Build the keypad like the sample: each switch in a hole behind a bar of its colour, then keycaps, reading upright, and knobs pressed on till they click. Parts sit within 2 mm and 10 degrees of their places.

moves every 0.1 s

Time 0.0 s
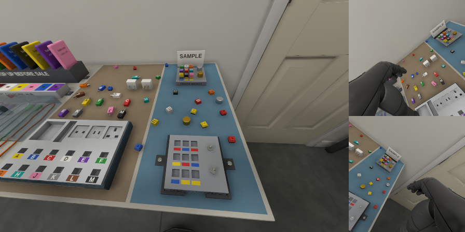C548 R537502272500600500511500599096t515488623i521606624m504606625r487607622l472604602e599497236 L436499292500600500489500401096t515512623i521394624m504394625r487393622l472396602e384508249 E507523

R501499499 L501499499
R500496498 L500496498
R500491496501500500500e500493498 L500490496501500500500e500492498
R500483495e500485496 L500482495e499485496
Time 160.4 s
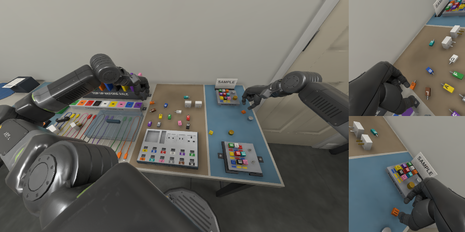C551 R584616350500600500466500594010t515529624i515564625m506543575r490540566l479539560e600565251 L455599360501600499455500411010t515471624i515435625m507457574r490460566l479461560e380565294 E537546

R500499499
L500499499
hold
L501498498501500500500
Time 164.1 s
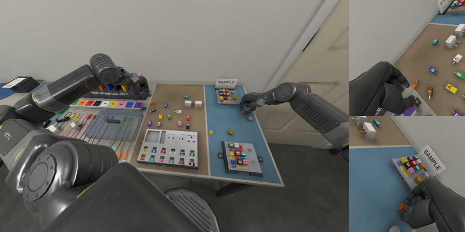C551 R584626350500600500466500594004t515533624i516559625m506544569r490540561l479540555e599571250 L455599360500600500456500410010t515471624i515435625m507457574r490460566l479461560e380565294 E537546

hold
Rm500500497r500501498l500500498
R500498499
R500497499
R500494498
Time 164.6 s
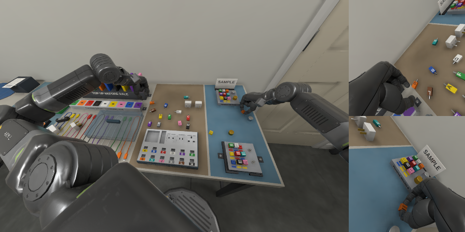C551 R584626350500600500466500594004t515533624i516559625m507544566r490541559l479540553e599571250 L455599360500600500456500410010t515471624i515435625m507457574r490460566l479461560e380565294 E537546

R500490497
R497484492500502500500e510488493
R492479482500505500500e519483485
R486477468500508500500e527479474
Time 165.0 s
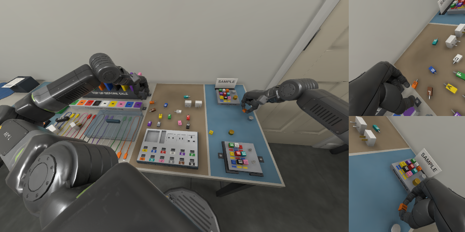C551 R583620347500600500469500595004t515533624i516559625m507544566r490541559l479540553e603566247 L455599359500600500456500410010t515471624i515435625m507457574r490460566l479461560e380565294 E537546

R480476454500512500500
R475478444500515500500 L500498498
R472483440500516500500
R471487438499516501500
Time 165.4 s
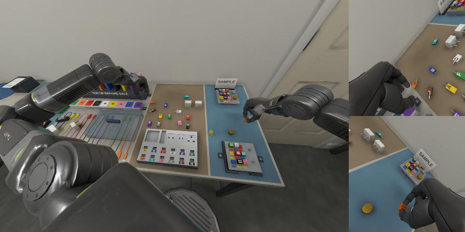C551 R574612327501600501487499599004t515533624i516559625m507544566r490541559l479540553e614558233 L455599360500600500456500410010t515471624i515435625m507457574r490460566l479461560e380565294 E537546

R471491438499517501500
R474496444499516501500e509495482
R479500453500513500500e505497489
R484505464499509500500
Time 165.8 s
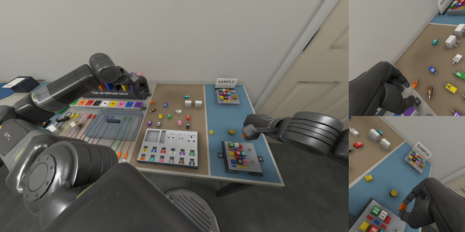C551 R563610305500600501508499600004t515533624i516559625m507544566r490541559l479540553e618556225 L455599360500600500456500410010t515471624i515435625m507457574r490460566l479461560e380565294 E537546

R490509477499506500500
R495511487499504500500
R498510494
R499508497
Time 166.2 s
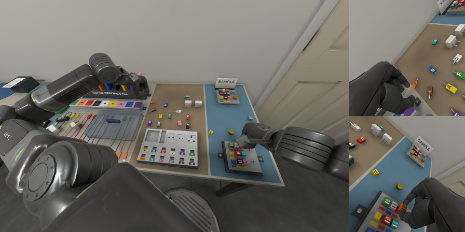C551 R560614299500600500514499599004t515533624i516559625m507544566r490541559l479540553e619558224 L455599360500600500456500410010t515471624i515435625m507457574r490460566l479461560e380565294 E537546

R500504499
hold
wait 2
R501500500
R501501500500499500500
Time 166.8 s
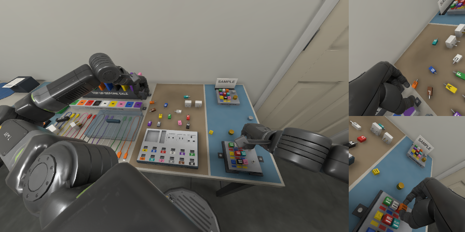C551 R560615299500600500514500599004t515533624i516559625m507544566r490541559l479540553e619559224 L455599360500600500456500410010t515471624i515435625m507457574r490460566l479461560e380565294 E537546

R501503500
R501504500
R501504499
R500504499
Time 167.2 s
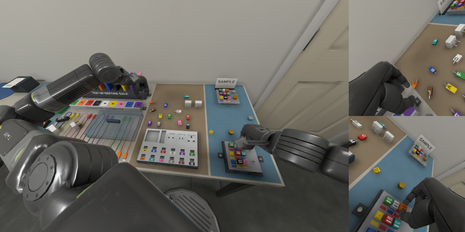C551 R560617299500600500513500599004t515533624i516559625m507544566r490541559l479540553e619560224 L455599360500600500456500410010t515471624i515435625m507457574r490460566l479461560e380565294 E537546

R500503499
R500503499
hold
hold
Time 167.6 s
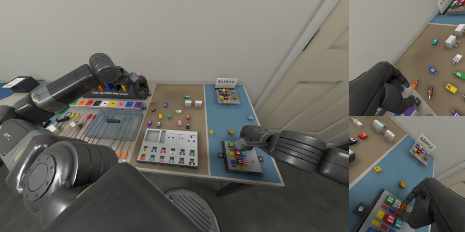C551 R560618299500600500513500599004t515533624i516559625m507544566r490541559l479540553e618561224 L455599360500600500456500410010t515471624i515435625m507457574r490460566l479461560e380565294 E537546

hold
R501500500t500504499i501496499r500501500
Rt500501500i500499500r500501500
Rt500499500i500501500r500499500
R500500499t500499500r500499500
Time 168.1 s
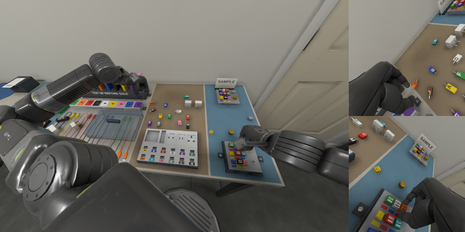C551 R560618299500600500513500599006t515532624i516561626m507544566r491541559l479540553e618561224 L455599360500600500456500410010t515471624i515435625m507457574r490460566l479461560e380565294 E537546

R500499499t500498500i500502500
R500497499t500498500i499503500
R501492499t500494500i499507500m500500501r500500501l500500501
R502488501m500501503r500500502l500499503
